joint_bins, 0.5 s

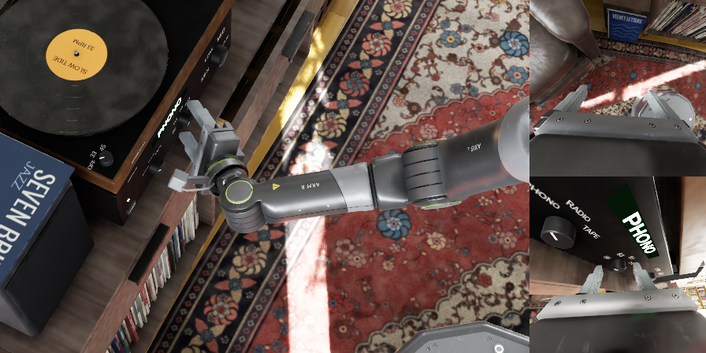R joints 8 17 68 -57 -66 -151, 489 -556 52, 28 -91 -32, -28 -39 87, 56. L joints 17 13 100 25 -100 158, 526 240 121, 24 -20 -95, -54 -84 5, 110. Torso joints 686. Camera 550 141 1358, -12 -40 -91, -98 17 5

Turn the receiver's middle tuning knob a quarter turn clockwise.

127 129 132 134 129 128 40 128 128 128 128 128 128 255 128
